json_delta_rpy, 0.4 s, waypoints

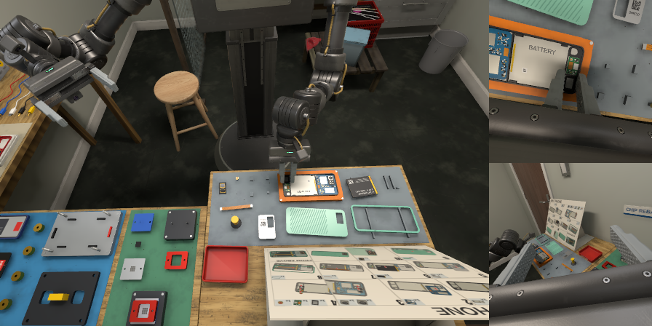R 498 -366 345, 65 76 -7, 76 -65 2, 110. L 546 62 32, 41 -2 -91, -6 -100 0, 18. Camera 874 -42 675, -52 -3 -85, 5 100 -6

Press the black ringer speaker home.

{"right": {"position": {"x": -0.1, "y": 0.1, "z": 0.0}, "rotation": {"roll": 0.0, "pitch": 0.0, "yaw": -0.1}}, "left": {"position": {"x": 0.2, "y": 0.1, "z": 3.9}, "rotation": {"roll": -0.1, "pitch": 0.0, "yaw": 0.0}}}
